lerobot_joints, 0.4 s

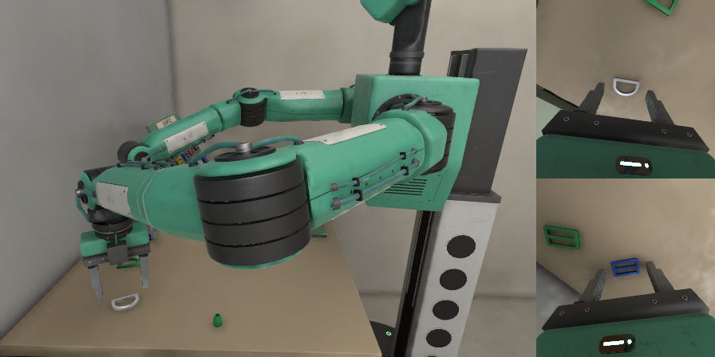R joints 90 -13 -116 42 -70 73 -18, 697 125 23, 0 1 -100, -94 35 0, 70. L joints 88 57 -101 94 88 -78 -16, 607 372 40, 0 0 -100, -80 -59 0, 71. Torso joints 581. Base. Camera 256 856 453, 13 -94 -33, -99 -15 2
{"right_j1.pos": 90.4, "right_j2.pos": -12.6, "right_j3.pos": -116.0, "right_j4.pos": 41.9, "right_j5.pos": -69.6, "right_j6.pos": 72.8, "right_j7.pos": -18.2, "right_grip.pos": 64, "left_j1.pos": 88.3, "left_j2.pos": 57.0, "left_j3.pos": -100.9, "left_j4.pos": 94.3, "left_j5.pos": 88.0, "left_j6.pos": -77.7, "left_j7.pos": -16.0, "left_grip.pos": 65, "t1.pos": 580.9, "forward.pos": 0.0, "left.pos": 0.0, "turn_left.pos": 0.0}

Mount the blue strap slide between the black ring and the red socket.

{"right_j1.pos": 89.6, "right_j2.pos": -12.9, "right_j3.pos": -116.2, "right_j4.pos": 41.2, "right_j5.pos": -69.9, "right_j6.pos": 72.4, "right_j7.pos": -18.5, "right_grip.pos": 64, "left_j1.pos": 88.4, "left_j2.pos": 57.1, "left_j3.pos": -100.9, "left_j4.pos": 94.4, "left_j5.pos": 88.0, "left_j6.pos": -77.7, "left_j7.pos": -16.0, "left_grip.pos": 65, "t1.pos": 580.6, "forward.pos": 0.1, "left.pos": -0.1, "turn_left.pos": 0.0}
